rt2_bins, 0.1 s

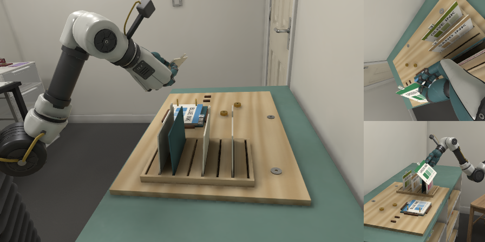R 669 -84 247, 55 81 -18, 42 -46 -79, 0, tips 15 40 123, 27 50 124, 5 53 125, -10 43 56, -22 42 51. Base. Camera 478 -727 404, 29 86 -43, 93 -35 -9

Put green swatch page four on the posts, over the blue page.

0 135 135 121 133 141 126 255 128 128 128 128 128 128 128 128 128 128 128 128 128 128 128 128 128 128
